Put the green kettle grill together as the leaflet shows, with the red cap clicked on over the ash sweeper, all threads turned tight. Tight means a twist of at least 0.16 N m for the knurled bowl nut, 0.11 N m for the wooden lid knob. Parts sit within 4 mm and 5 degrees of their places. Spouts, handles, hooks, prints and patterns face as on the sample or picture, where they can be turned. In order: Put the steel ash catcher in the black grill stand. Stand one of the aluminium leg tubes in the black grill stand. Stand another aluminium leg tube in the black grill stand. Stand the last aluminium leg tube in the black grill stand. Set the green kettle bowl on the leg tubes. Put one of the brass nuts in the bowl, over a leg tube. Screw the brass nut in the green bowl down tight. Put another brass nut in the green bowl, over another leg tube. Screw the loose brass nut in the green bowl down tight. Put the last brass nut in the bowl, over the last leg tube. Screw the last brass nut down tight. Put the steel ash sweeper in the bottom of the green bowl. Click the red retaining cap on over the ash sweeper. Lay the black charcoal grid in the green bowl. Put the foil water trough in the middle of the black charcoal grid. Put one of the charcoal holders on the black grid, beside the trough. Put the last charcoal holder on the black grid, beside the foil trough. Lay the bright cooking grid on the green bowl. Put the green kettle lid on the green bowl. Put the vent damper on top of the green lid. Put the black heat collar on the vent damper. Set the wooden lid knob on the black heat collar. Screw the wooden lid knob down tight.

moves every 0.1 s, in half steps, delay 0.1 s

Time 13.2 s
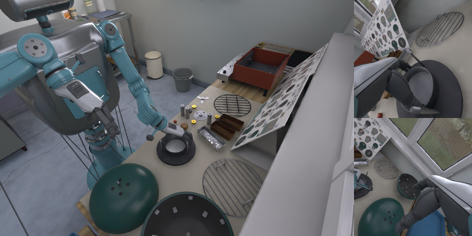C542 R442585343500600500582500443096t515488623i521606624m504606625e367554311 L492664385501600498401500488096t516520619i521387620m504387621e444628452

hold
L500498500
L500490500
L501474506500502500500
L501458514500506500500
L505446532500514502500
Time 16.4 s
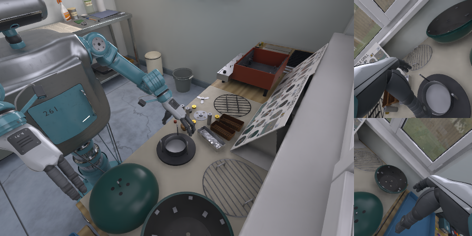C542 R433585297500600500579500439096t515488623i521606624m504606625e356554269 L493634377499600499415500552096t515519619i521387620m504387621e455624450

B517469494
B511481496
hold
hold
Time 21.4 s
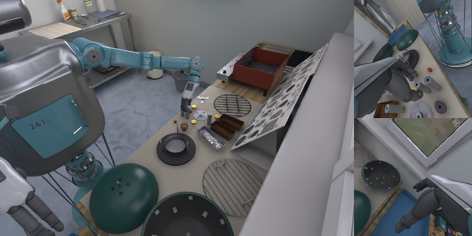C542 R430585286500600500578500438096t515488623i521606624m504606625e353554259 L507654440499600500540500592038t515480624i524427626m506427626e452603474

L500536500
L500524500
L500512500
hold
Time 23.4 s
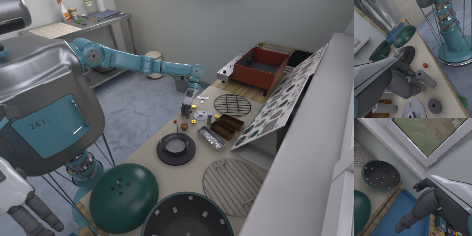C542 R430585286500600500578500438096t515488623i521606624m504606625e353554259 L507661440499600500540500592013t515469624i524441626m507439625e452605473

hold
L500492500
L501484496
L502468481
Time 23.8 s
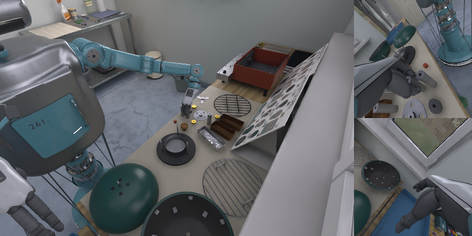C542 R430585286500600500578500438096t515488623i521606624m504606625e353554259 L507660440499600500540500592013t515469624i524441626m507439625e452605473

L502452465
L501440442
L499436422
L498442408498500500500
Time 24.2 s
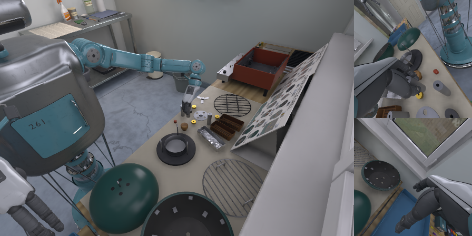C542 R430585286500600500578500438096t515488623i521606624m504606625e353554259 L507649428500600501540500592013t515469624i524441626m507439625e455603472

L498448400
L497452396
L495454397
L495458397
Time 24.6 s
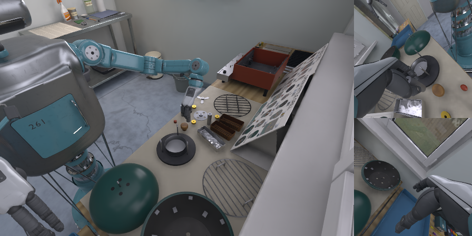C542 R430585286500600500578500438096t515488623i521606624m504606625e353554259 L506639410500600500540500592013t515469624i524441626m507439625e459604466

L495460398
L495464405
L494468411
L494476419
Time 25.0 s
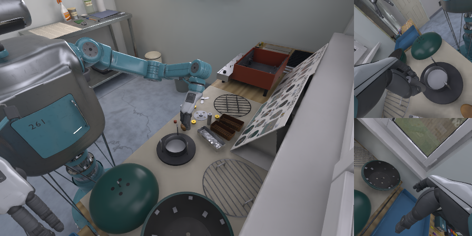C542 R430585286500600500578500438096t515488623i521606624m504606625e353554259 L505631387499600500540500592013t515469624i524441626m507439625e468605450

L497484431
L499492451
L499496469
L499498486
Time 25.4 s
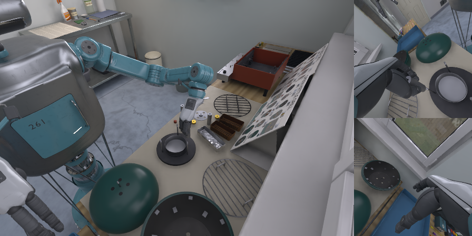C542 R430585286500600500578500438096t515488623i521606624m504606625e353554259 L504628375499600500540500592013t515469624i524441626m507439625e470605442

L499500494
hold
hold
hold
hold
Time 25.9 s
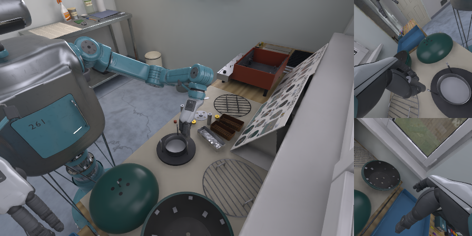C542 R430585286500600500578500438096t515488623i521606624m504606625e353554259 L504628375499600500540501592013t515469624i524441626m507439625e470605441

hold
L500498502
hold
hold
L500500500
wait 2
L500504500
L498510500500500502500
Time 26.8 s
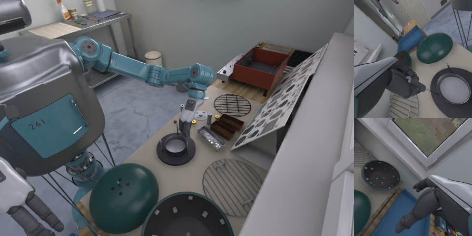C542 R430585286500600500578500438096t515488623i521606624m504606625e353554259 L504628375500600500540500592013t515469624i524441626m507439625e470605442

L498520500
L498526498500500502500
L498530498500500502500
L500528500
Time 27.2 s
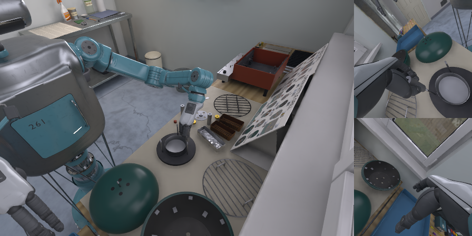C542 R430585286500600500578500438096t515488623i521606624m504606625e353554259 L504633375498600500540501592013t515469624i524441626m507439625e469607442

L500524500
L500518500
L500510500
L500504500
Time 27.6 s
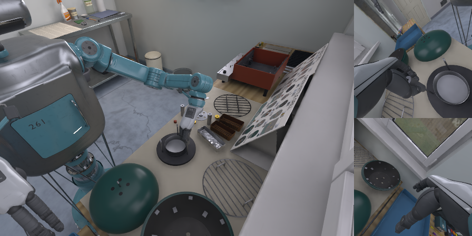C542 R430585286500600500578500438096t515488623i521606624m504606625e353554259 L504637375498600500540501592013t515469624i524441626m507439625e468608442

hold
hold
hold
L500506500
L500518500
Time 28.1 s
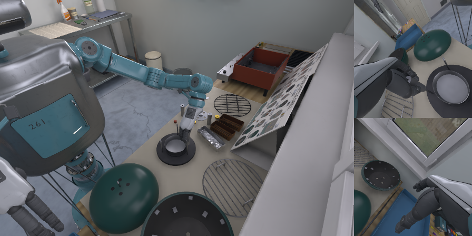C542 R430585286500600500578500438096t515488623i521606624m504606625e353554259 L504638375498600500540501592013t515469624i524441626m507439625e468608442

L500536500
L500550500
L500560500
L500562500
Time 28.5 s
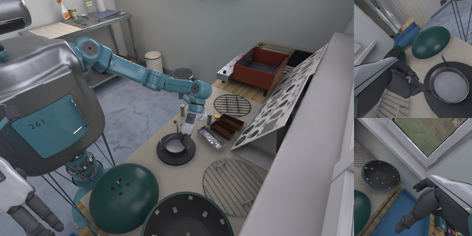C542 R430585286500600500578500438096t515488623i521606624m504606625e353554259 L504646375498600500540501592013t515469624i524441626m507439625e467610442

L500556500500500500500
L500544500
L500528500
L498514500t502490497i500505498m499505498
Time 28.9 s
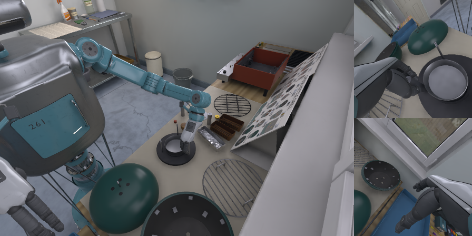C542 R430585286500600500578500438096t515488623i521606624m504606625e353554259 L504657375497600500540501592013t515469624i524441626m507439625e464614441

L500506500t501497499i500502499m500502499
Lt500501500i500499500m500499500
L500500500t500501500i499498500
Lt500502500i499498500m500498500
Lt500502500i500498500m500497500
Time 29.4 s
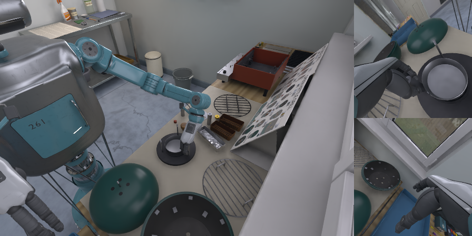C542 R430585286500600500578500438096t515488623i521606624m504606625e353554259 L504658375498600500540501592016t515470625i524440626m507438625e464614440

Lt500505500i500493500m500494500
Lt500508500i500489500m500491500
Lt500506500m500493500
hold
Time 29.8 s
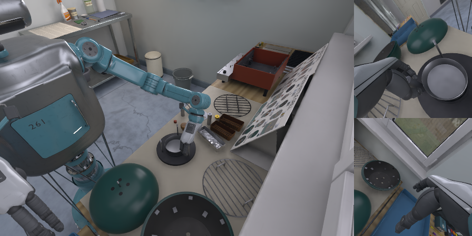C542 R430585286500600500578500438096t515488623i521606624m504606625e353554259 L504658375498600500540501592027t515475625i523433626m507432625e464614441

hold
hold
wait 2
L500492500
L500482500
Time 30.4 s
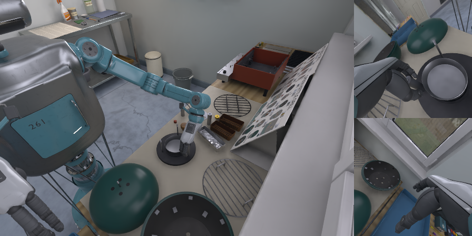C542 R430585286500600500578500438096t515488623i521606624m504606625e353554259 L504658375498600500540501592035t515478625i523428626m507428625e464614441

L500466500
L500452500500498500500t500501500i500499500m500499500
L503442503500492500500
L506438507500482500500
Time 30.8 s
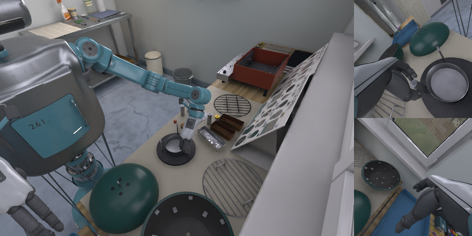C542 R430585286500600500578500438096t515488623i521606624m504606625e353554259 L504650375498600500539501592036t515479624i523427626m507427625e465613441

L512442516500468500500
L517450523500454500500
L523462530500446500500
L524474535500442500500
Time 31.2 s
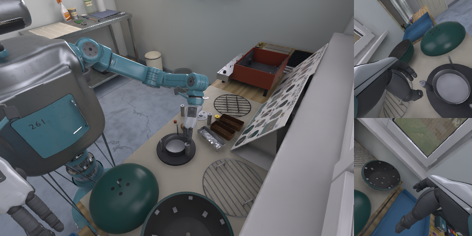C542 R430585286500600500578500438096t515488623i521606624m504606625e353554259 L507638378498600500513501599037t515479624i523427626m507427625e465610448

L525484539500440500500
L524490542500440500500
L524494542500440500500
L526498541500440500500
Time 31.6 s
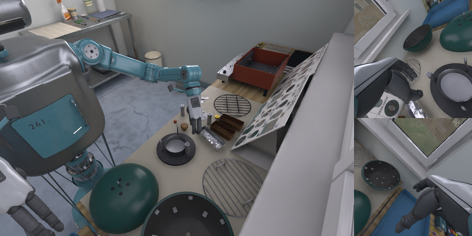C542 R430585286500600500578500438096t515488623i521606624m504606625e353554259 L513635388499600499465501594037t515479624i523427626m507427625e460609460

L525500539500440500500
L523500540500440500500e477512517
L523500540500438500500
L524502542502438500500
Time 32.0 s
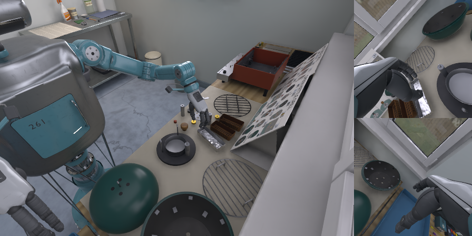C542 R430585286500600500578500438096t515488623i521606624m504606625e353554259 L518635396499600498428501570037t515479624i523427626m507427625e455611464

L524502542502440500500
L523502540502440500500
L524504542500440500500
L524504542500440500500
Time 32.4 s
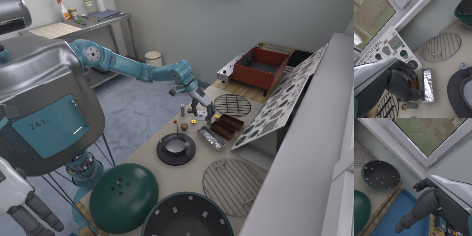C542 R430585286500600500578500438096t515488623i521606624m504606625e353554259 L522635404500600499407500538037t515479624i523427626m507427625e454613464

L524504542502440500500
L524504542502440500500
L526504543502442500500
L526506543502442500500
